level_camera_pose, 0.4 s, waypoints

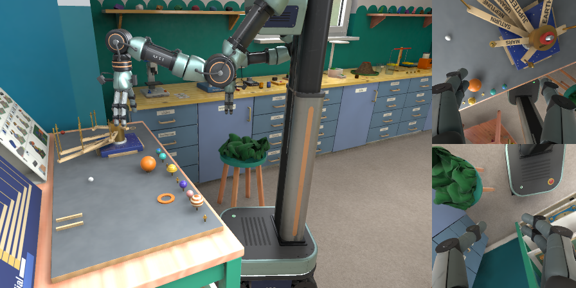R 70 431 1473, 0 100 3, -10 3 -99, 60, tips 0 -39 146, 12 38 146, -12 38 146. L -294 307 968, -1 100 0, 7 0 100, 126, tips 0 73 146, 12 -69 147, -12 -70 147. Base. Camera 477, 0 39 92, 100 -1 0
R518608618500600503490503401060t500500500i500500500m500500500 L427577492499600500507500600126t500500500i500500500m500500500 B500500500

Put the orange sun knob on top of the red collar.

Ri500501500m500501500 L447592464500600500507500600126t500502500i500495500m500496500
